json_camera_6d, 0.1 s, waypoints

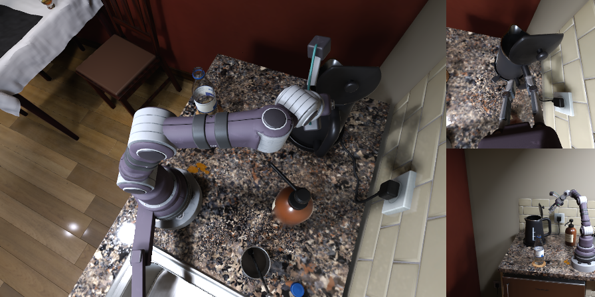R 187 -81 453, 51 -15 85, 85 -5 -52, 20. Camera 681, -9 -40 -91
{"arm": {"position": [0.187, -0.081, 0.453], "rotation": [-0.120, -0.987, -0.108, 0.851, -0.047, -0.523], "gripper": 0.020}}

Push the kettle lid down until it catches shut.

{"arm": {"position": [0.235, -0.086, 0.435], "rotation": [-0.078, -0.996, -0.052, 0.796, -0.031, -0.604], "gripper": 0.000}}
